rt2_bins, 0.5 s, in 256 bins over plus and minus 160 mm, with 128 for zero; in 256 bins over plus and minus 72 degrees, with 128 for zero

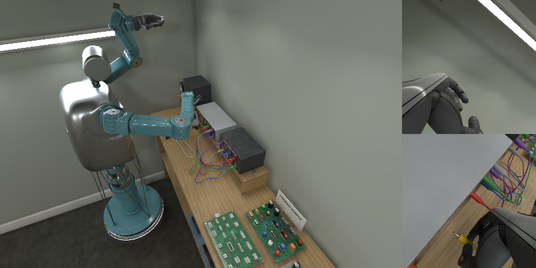R 524 -167 942, 19 54 -82, -16 -81 -57, 0, tips 17 36 105, 19 56 107, 7 45 63. L 389 -146 1545, 15 -97 -17, -98 -13 -13, 18, tips 17 -24 107, 17 -70 108, 7 -43 74. Base. Camera -25 -1127 1743, 42 66 -62, 83 -56 -4

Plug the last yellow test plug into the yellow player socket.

0 130 127 128 128 128 128 254 128 127 129 128 128 127 128 128 128 128 128 128 128 128 128 207 128 128 128 128 128 128 128 128 128 128 128 128
